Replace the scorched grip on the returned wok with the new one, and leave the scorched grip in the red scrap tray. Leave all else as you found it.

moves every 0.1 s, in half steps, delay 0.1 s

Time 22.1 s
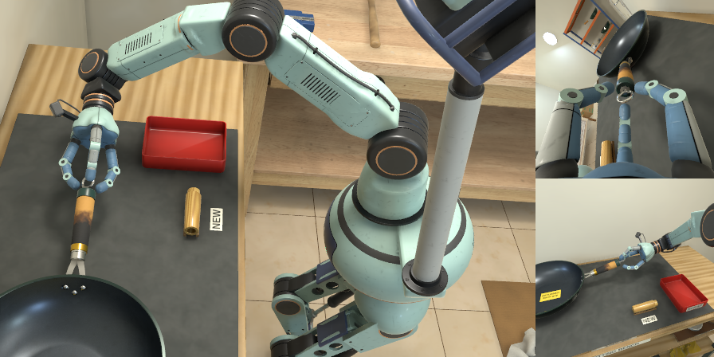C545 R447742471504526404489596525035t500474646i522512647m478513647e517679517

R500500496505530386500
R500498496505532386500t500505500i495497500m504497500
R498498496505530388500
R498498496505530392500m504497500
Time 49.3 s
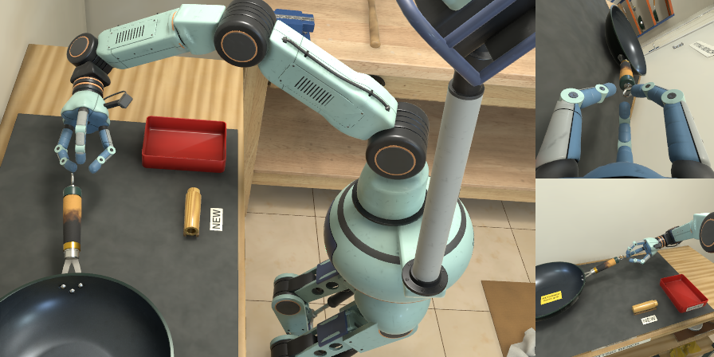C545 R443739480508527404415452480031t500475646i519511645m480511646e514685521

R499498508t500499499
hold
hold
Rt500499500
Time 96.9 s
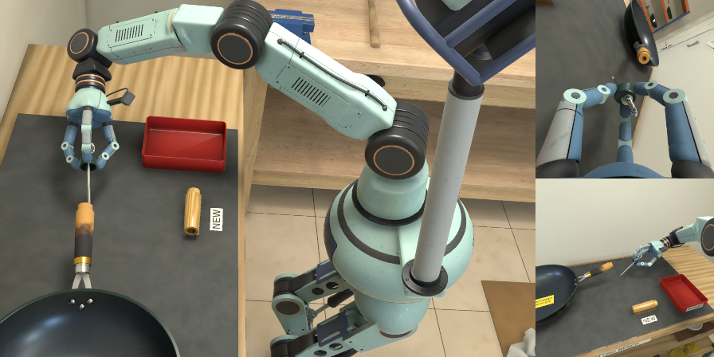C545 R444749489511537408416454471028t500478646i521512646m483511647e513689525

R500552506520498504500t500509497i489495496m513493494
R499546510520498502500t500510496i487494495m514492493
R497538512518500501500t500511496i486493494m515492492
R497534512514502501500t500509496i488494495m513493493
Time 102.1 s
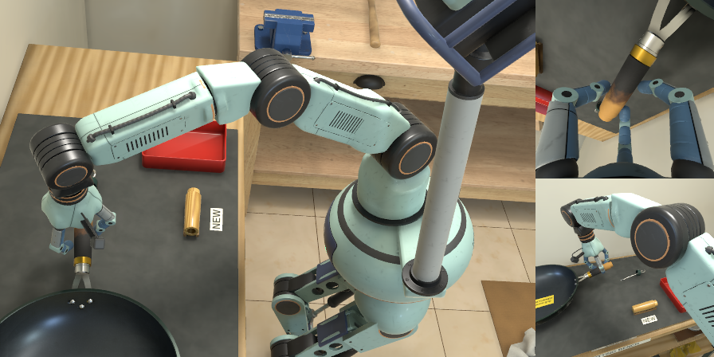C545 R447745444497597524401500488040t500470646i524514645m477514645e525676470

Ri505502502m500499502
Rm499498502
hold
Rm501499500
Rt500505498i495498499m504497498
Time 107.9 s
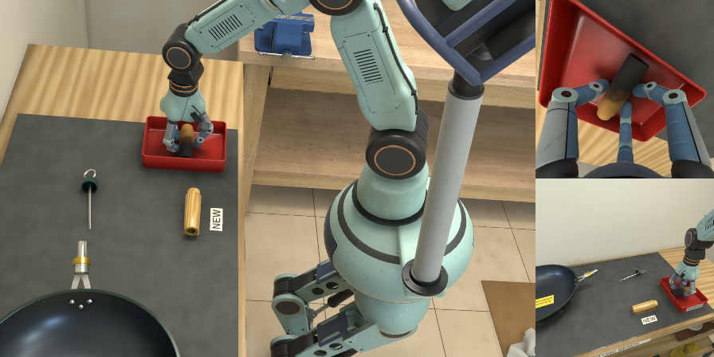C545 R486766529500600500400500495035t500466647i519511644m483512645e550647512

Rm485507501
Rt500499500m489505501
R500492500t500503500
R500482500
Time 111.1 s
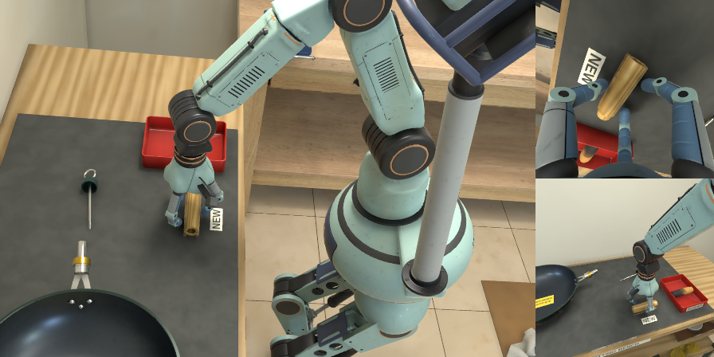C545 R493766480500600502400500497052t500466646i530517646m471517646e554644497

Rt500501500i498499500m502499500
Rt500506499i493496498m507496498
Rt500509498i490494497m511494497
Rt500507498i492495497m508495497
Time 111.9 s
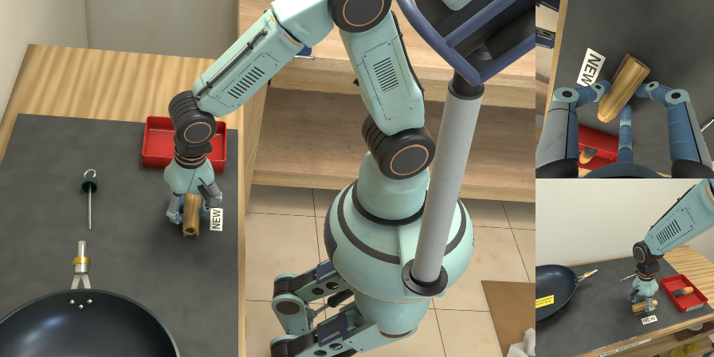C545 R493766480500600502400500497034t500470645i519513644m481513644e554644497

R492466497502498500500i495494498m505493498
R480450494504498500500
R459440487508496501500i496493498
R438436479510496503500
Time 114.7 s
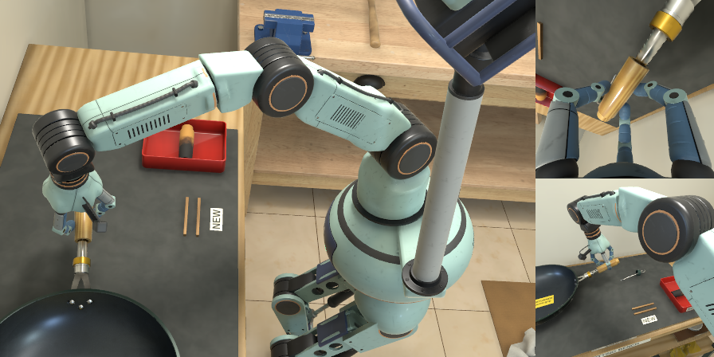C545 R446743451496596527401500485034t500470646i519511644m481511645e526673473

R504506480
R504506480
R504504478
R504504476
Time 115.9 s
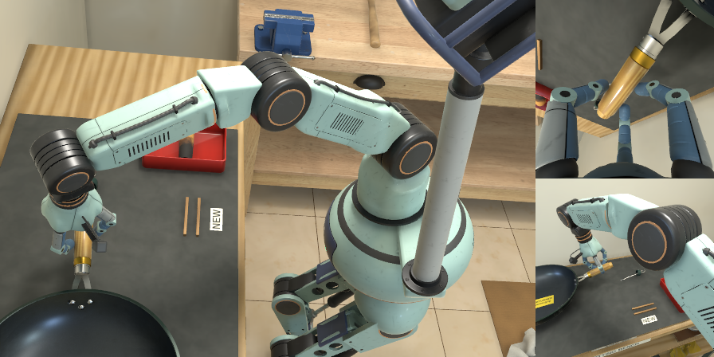C545 R447745443496596527401500485042t500465647i522513645m478513645e525677469

R500500500t500497500i510506501m490506501
hold
R500498500i502501501
R500490498
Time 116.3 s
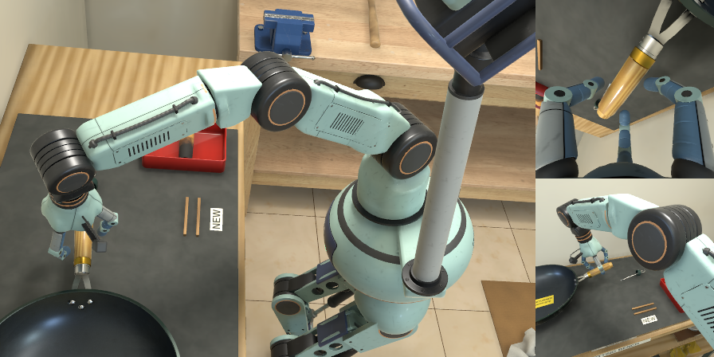C545 R447745443496596527401500485063t500460647i534520646m466519646e525677469

R500480496
R502470504494498500500
R501464518488496497500t500505500i496498500m504498500
R498462546478492496500
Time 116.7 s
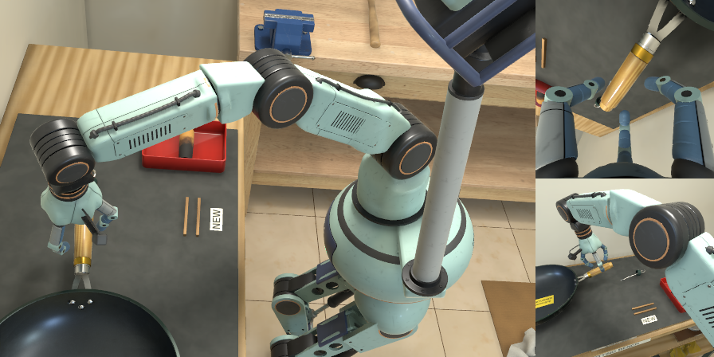C545 R447740443496597524401500484063t500460647i535520647m466520646e526676469

R496466572470488494500t500505500i496498500
R496476600460484493500t500505500i496498500m504498500
R492490616452482494500t500501500i499499500m501500500
R490500622450482496500t500504499i495497499m504497499
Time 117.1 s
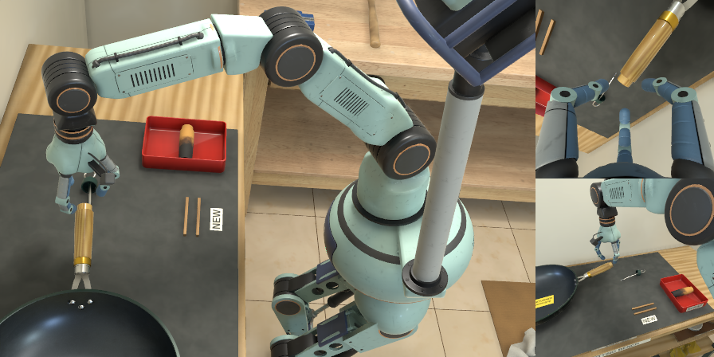C545 R446734460499600499403499474052t500467647i530518647m470517646e529665484

R490510624450482496500t500501500i497498500m502499500
R488520619450482498500t500504499i495497499m504497499
R486530615450482500500t500500501i500500501m500500501
R487538611450482502500t500504499i496498499m504498499
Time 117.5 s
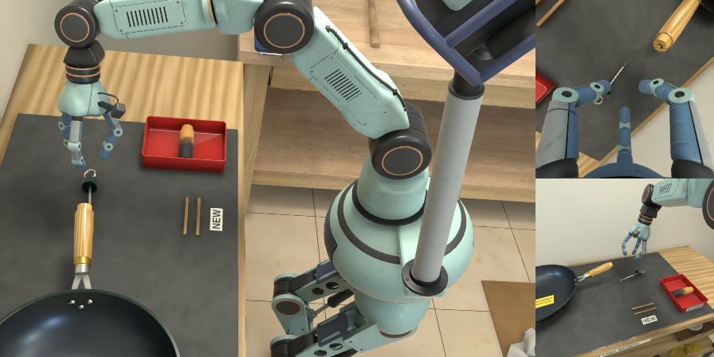C545 R444737486504593463408489463045t500469646i526515646m473515646e528663503

R488544597450484504500t500499501i501501501m499501501
R490550573449486506500t500499500
R492554551451486506500m498501501
R496556530455488506500
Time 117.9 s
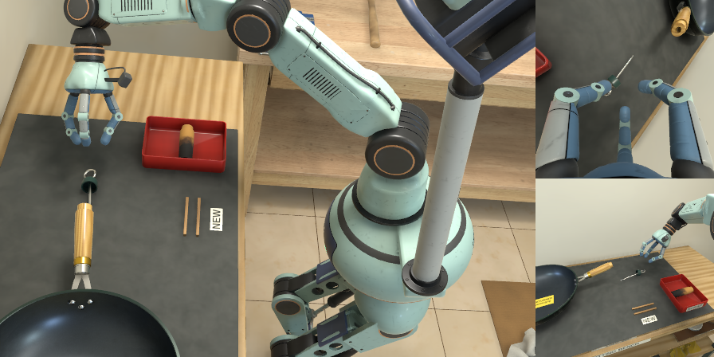C545 R442746504508573432413471460046t500469647i526515647m473516646e519676521

R499550512461490505500i501500500
R500536502472494504500
R500524500482496502500
R500512500492498501500
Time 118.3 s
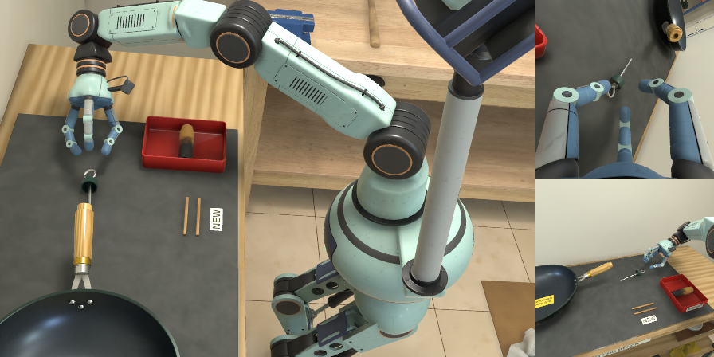C545 R442755506510553416417459463047t500469646i527516647m473516647e513693530

hold
hold
hold
R500504496
R501510490
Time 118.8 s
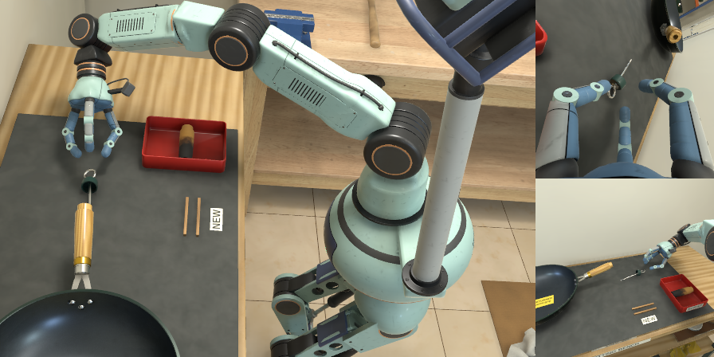C545 R442756506511552415417457464047t500469646i527516647m473516647e512695531

R499516482
R500520476
R500524472
R500524470
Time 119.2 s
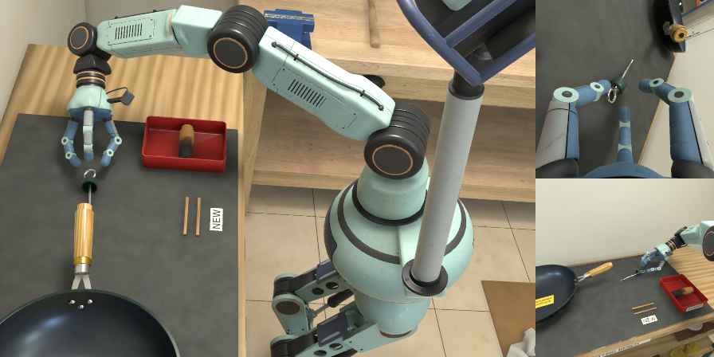C545 R442759502511552415417458464047t500469646i527516647m473516647e512695529

R502524470
R502520472
R502518474
R502514480
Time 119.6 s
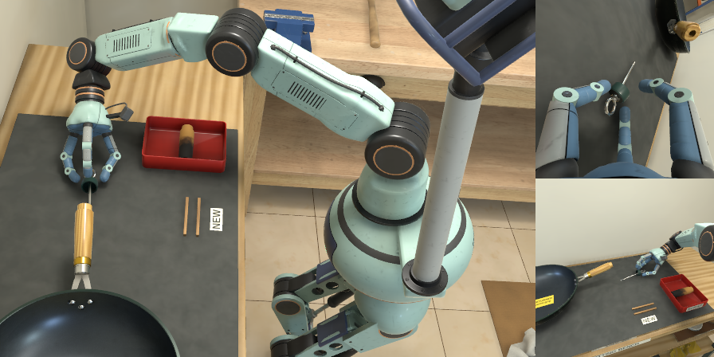C545 R442764496511552415417458464047t500469646i527516647m473516647e511695526

R503510486
R503506492
R500504496
hold
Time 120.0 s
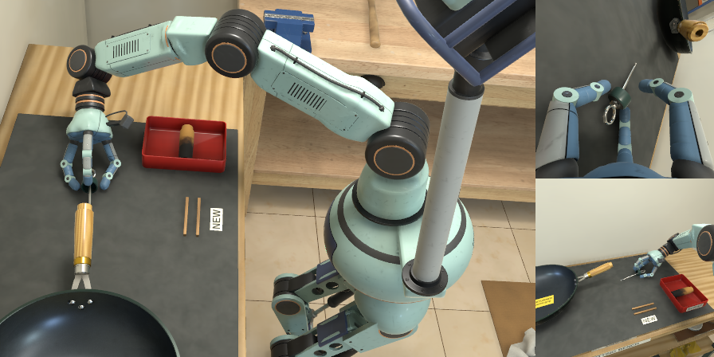C545 R442766493511552415417457464047t500469646i527516647m473516647e511695525

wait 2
Rt500505500i495497500m504497500
hold
Ri495497500
Rt500505500i495497500m504498500
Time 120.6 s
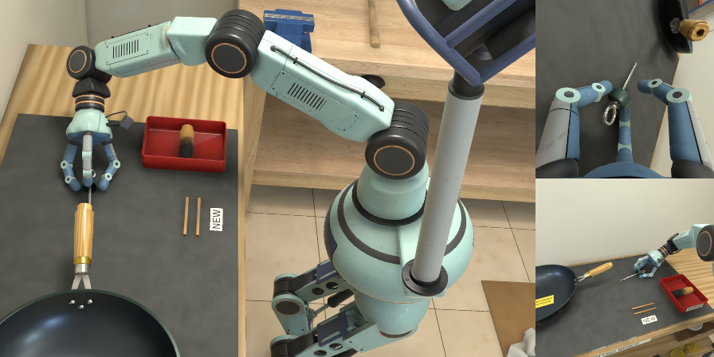C545 R442766493511552415417457464041t500472646i525514647m475514647e511695525

Rt500505500i495497500m504498500
Rt500499500i495497500m501500500
Rt500498500i495497500
Ri495497500
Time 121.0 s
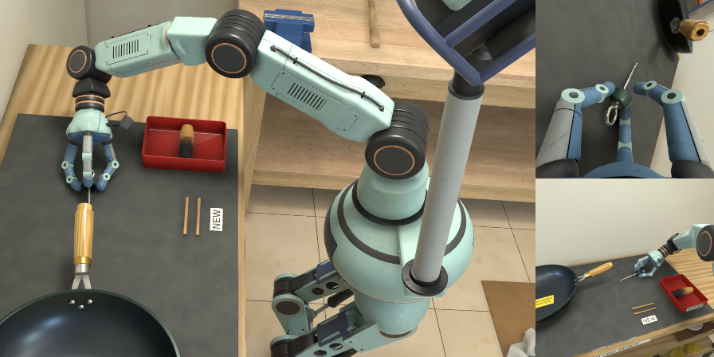C545 R442767493511552415417457464033t500475647i519511647m477514647e511695525

Ri495497500
Ri494497500
Ri494497500
Ri494497500
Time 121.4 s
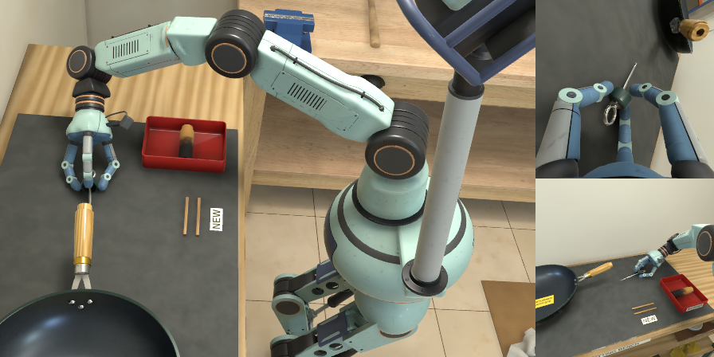C545 R442767493511552415417457464030t500473647i514508647m477513647e511695525

Ri494497499
Ri494496499
Rt500502499i497498498m502499499
Rt500506498i494496496m507496497
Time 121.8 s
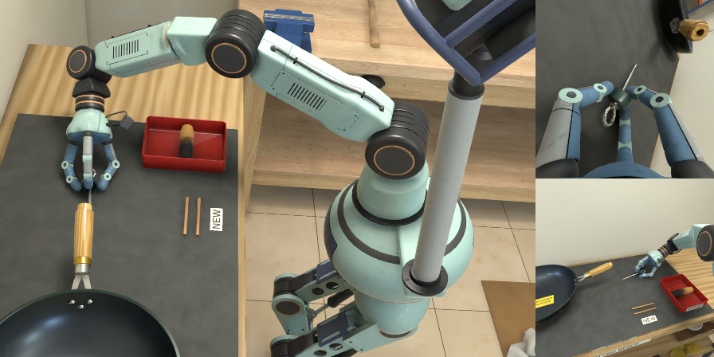C545 R442766493511552415417457464025t500473647i508504647m477513647e511695525

Rt500509496i491495493m511493495
Rt500510497i490495494m512493495
R500496500i493496496m510492496
R500488502i496498498m509491496
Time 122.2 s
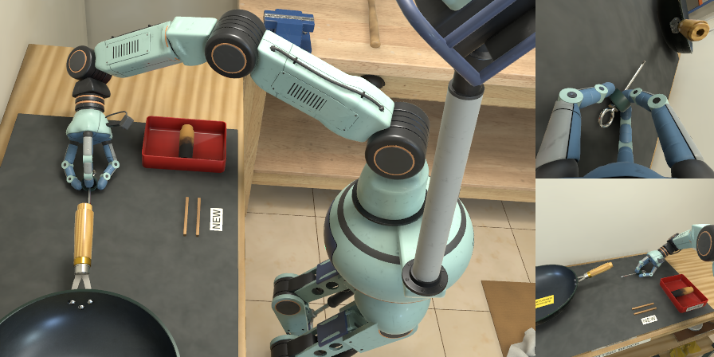C545 R442767493511552415417457464017t500475646i501501643m481513645e511695525

R500474502t500506498i499499499m506492497
R500458500502498500500
R500440496504498502500m506491497
R503422492508500503500
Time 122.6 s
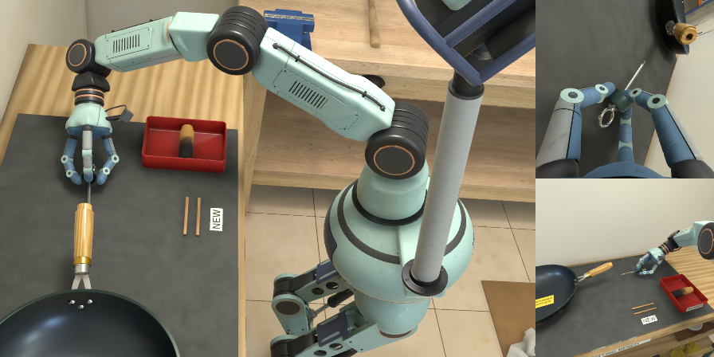C545 R442761493511552415417458463017t500475646i502501643m481513646e512692524

R503414486514500501500
R506416478518498501500
R504426476518498501500
R504442478516500503500
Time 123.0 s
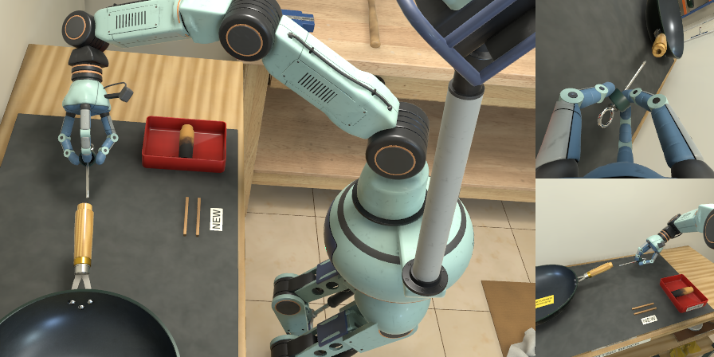C545 R443744490510560421418460459017t500475646i502501643m481513646e517680520

R501460484514500503500t500507497m506490496
R501478490510500501500
R500490494
R500496498502500500500
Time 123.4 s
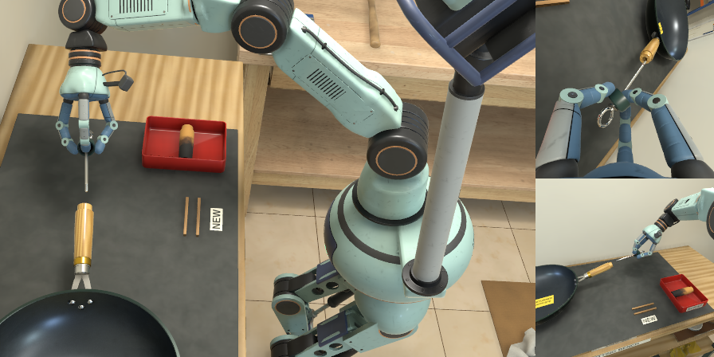C545 R443735487509568427419463455017t500475646i501501643m480512646e521673516

Rt500509497i498499499m507490495
Rm508490495
Rm508489495
hold
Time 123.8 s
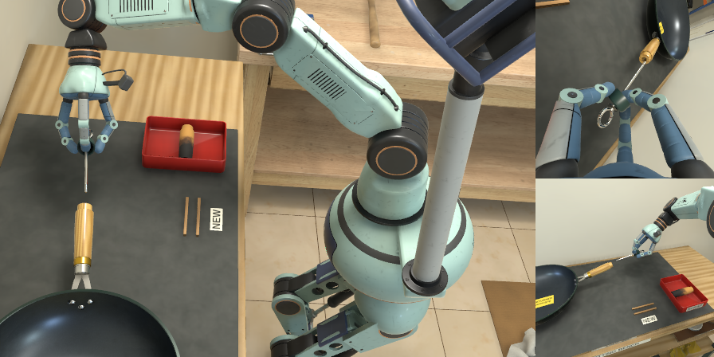C545 R444734487509569428419464454017t500475646i501500643m480512646e521672516

R500504496
R503506492t500510496i498499499
R503510490m509488495
R503512486t500511496m509488494
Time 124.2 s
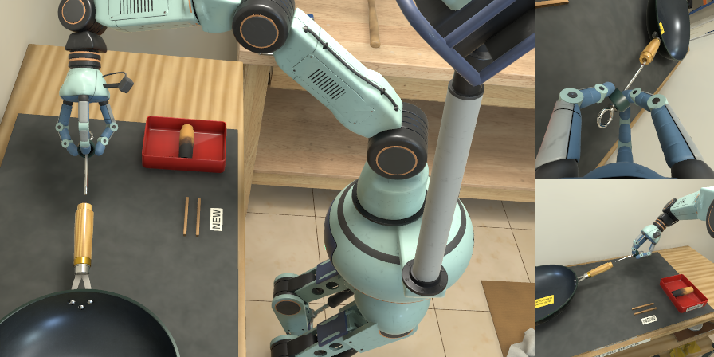C545 R444735485509569428419463454017t500475646i501500643m480512646e521672515

R503512482i497499499
R504508478m510488494
R504504472504500500500
R505500468508500501500m510487494
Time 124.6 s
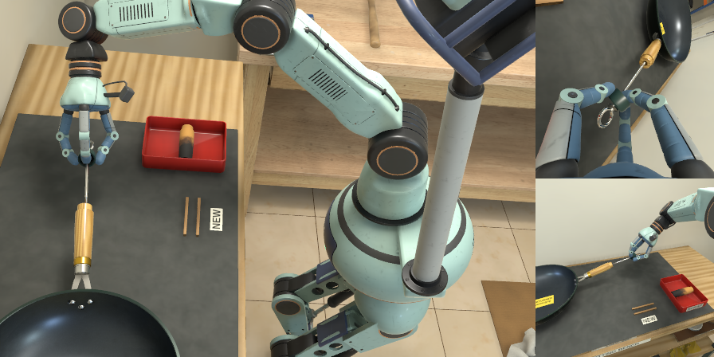C545 R445738481509569428419464454016t500475646i501501643m480512646e522672514

R507498462510502501500i498499499
R507498458510502503500
R508502456508500503500
R508506456
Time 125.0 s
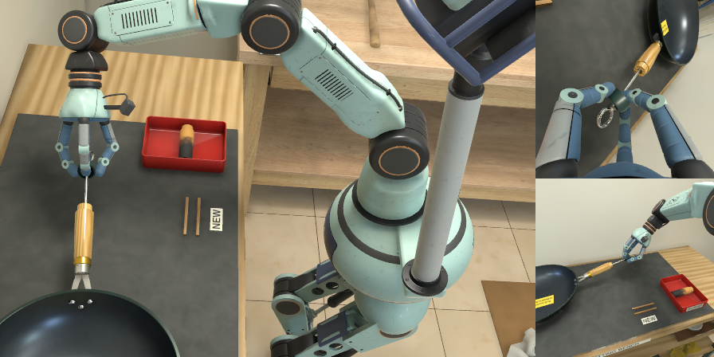C545 R446738473508574433419466453016t500475646i501501643m480512646e524668509

R505510460502500500500
R505508464
R505506468
R504506472
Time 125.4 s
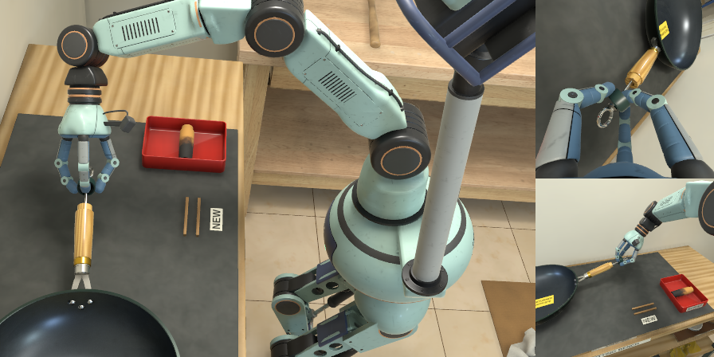C545 R447740464508575434419466452016t500475646i501500643m480511646e525666505

R504506478i499499500
R501504486t500508497i500499500m508492496
R500500496t500502499i500499500m502497499
R500500502t500499500i501501500m499501500
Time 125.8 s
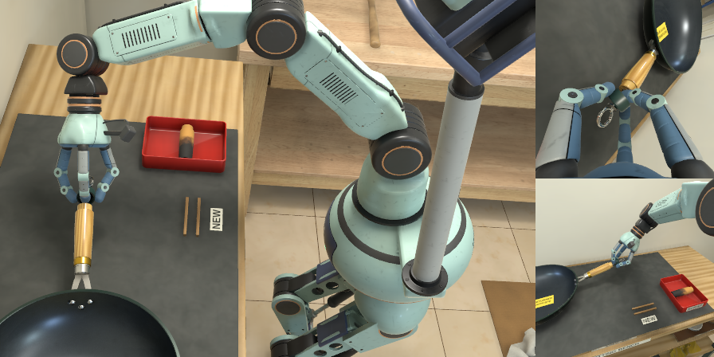C545 R448741460508575434419466452017t500475646i501500644m480512646e526666503

Rt500497500i503502500m497501500
Rt500495500i506504500m495502500
Rt500488500i523513502m489505500
Rt500490500i523514502m491505500
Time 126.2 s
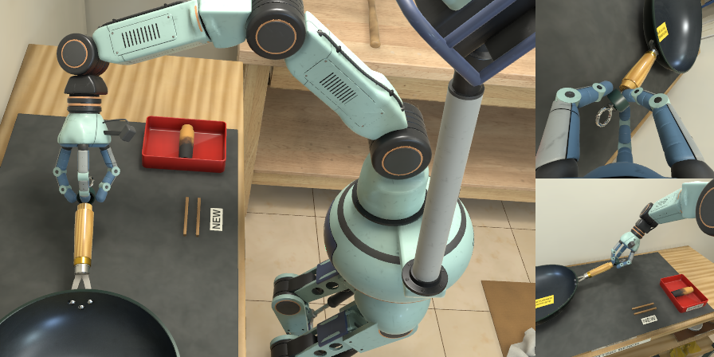C545 R447741461508575434419466452025t500471646i505503643m476514646e525666503

Rt500497500i520511502m496502500
Rt500503500i514508502m501500500
Ri506503501
hold
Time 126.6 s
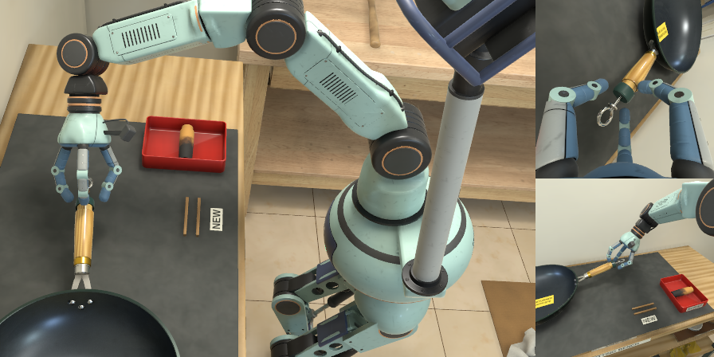C545 R448741461508575434419466452050t500466646i527515646m470517646e525666503

Rt500501500
R500500502498498500500
R500500504494494505500t500506499i492496498m508496498
R497500508485488513500t500501500i499500500m501500500
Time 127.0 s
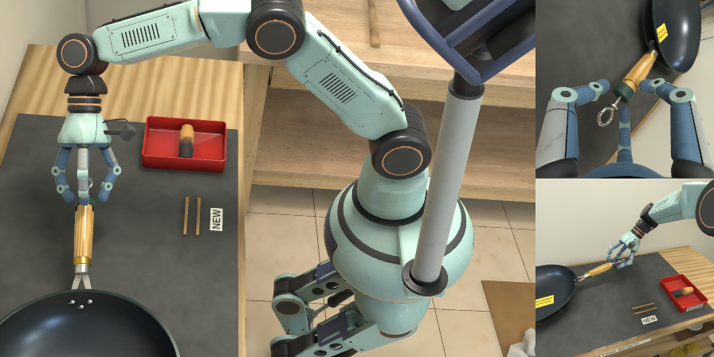C545 R448741461508574433420465451049t500467646i528516646m472516646e525666503

R497502514472478522500t500508498i489494497m510494497
R495504518461470533500t500503500i498499501m502499501
R494506524452466544500t500503501
R494506526446464550500t500502501i499499502m501499502
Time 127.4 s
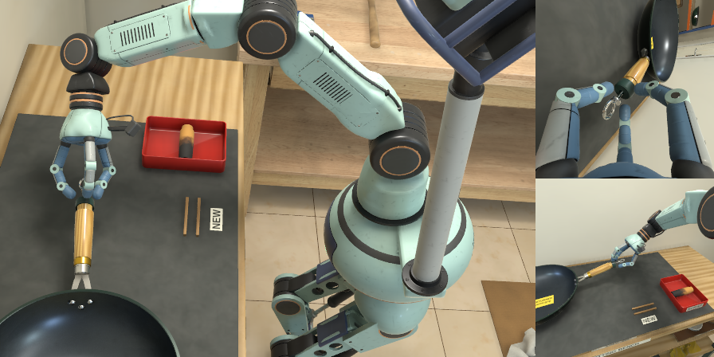C545 R447741464508559420439439449035t500474645i521512645m478513645e523669507

R494506524450470548500t500503501i498498501m502498501
R493506517456478545500t500505500i496498500m503498500
R495504512467486533500t500505500i496498500m504498500
R499502508480492520500t500505500i496498500m504498500
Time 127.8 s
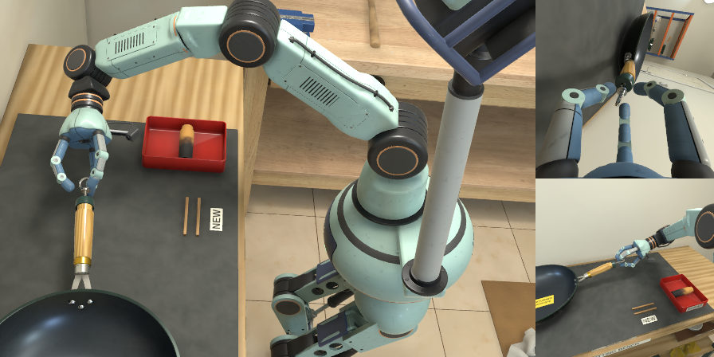C545 R446741468511531406474409467030t500477647i519511647m480512647e516680514

R500500504491496509500t500505500i496498500m504498500
Rt500505500i496497500m504498500
Rt500505500i496497500m504497500
Rt500505500i496497500m504497500
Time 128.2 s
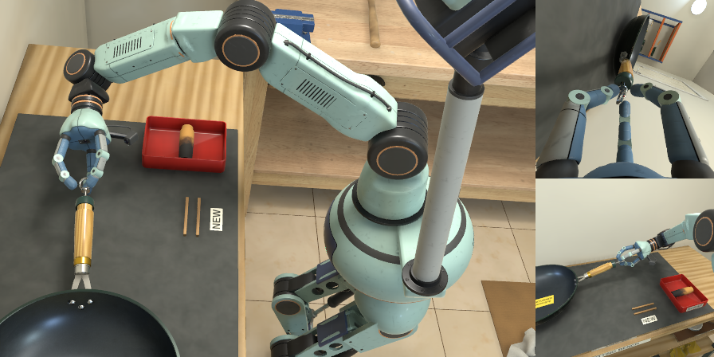C545 R446741468512526404481406472019t500483646i515509647m484509647e514683515

Rt500505500i495498500m504497500
Rt500505500i495498500m505498500
Rt500505500i495498500m505498500
Rt500505500i495497500m505498500
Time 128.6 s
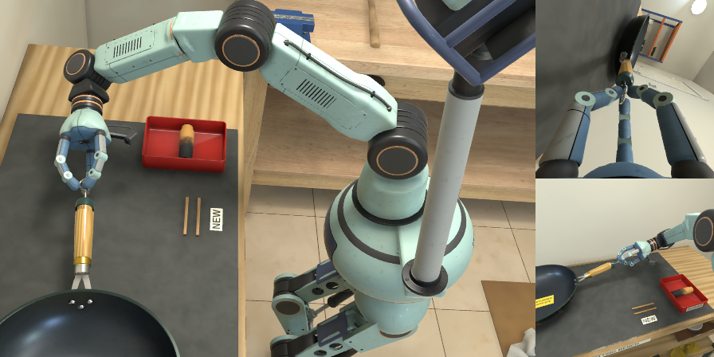C545 R446741468512526404480406472008t500489647i510506647m489507647e514683515

R500500500500502494500t500500499i495497500m501499500
R502500496502508472500t500501499m502498499
R503498490507514444500t500510495i490494493m512492492
R501496488511522421500t500518490i482489485m521487485
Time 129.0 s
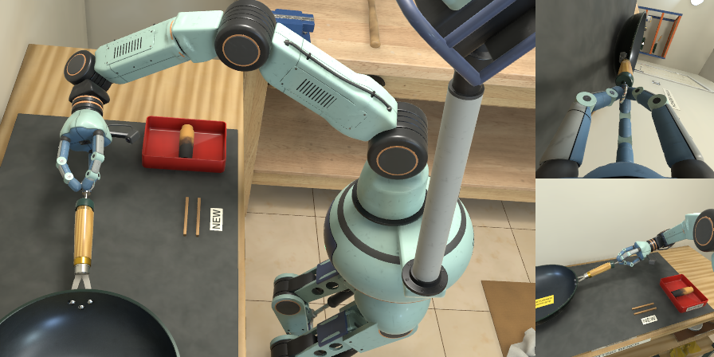C545 R446741468511526404466410472003t500489647i505503647m490506647e514683515

R501498488512526403500t500522487i477487479m526484479
R501502490513528397500i478487481
R501504490513528395500
R501504490513528395500
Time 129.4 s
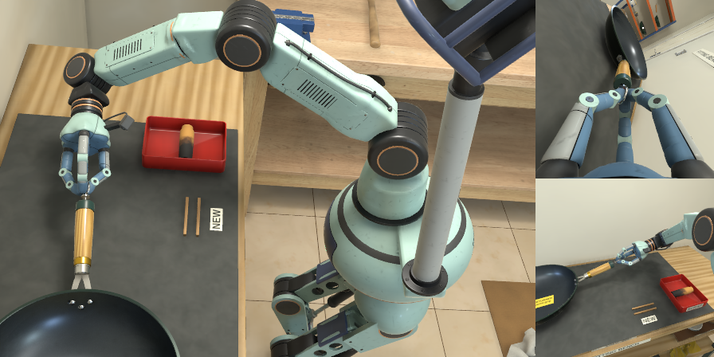C545 R446741465511526404411459478000t500494645i503503645m493504645e515682514

R501504490513528397500t500496502i503501502m502499502
R503504490513528395500
R503502490513528395500
R503502492513528397500t500504498i493497496m507495495
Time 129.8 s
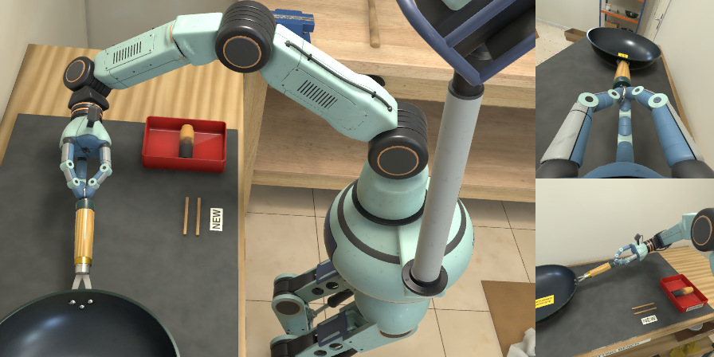C545 R446742464512526404407536499000t500493646i507503647m493505648e514682513

R502502494513528397500t500512494i482491488m516489487
R502502496513528395500t500519488i474486479m524485478
R504502498513530395500m524485479
R504500498513530393500m523485480
